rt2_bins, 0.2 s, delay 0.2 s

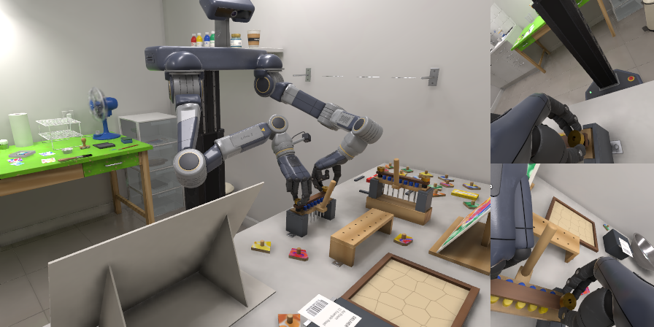R 470 -78 112, 0 0 -100, 95 -30 0, 17, tips 17 29 124, 25 62 126, 6 62 125, -10 42 56, -22 42 51. L 471 71 112, 0 -1 -100, 93 38 0, 17, tips 16 -29 124, 24 -61 125, 6 -62 126, -10 -43 56, -22 -41 51. Base. Camera 1007 -827 509, -69 66 -29, 70 72 -1

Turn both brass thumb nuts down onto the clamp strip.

0 128 128 128 128 128 128 249 128 128 128 128 128 128 128 128 128 128 128 128 128 128 128 127 129 129 128 128 128 248 128 128 128 128 128 128 128 128 128 128 128 128 128 128 128 128 128 128
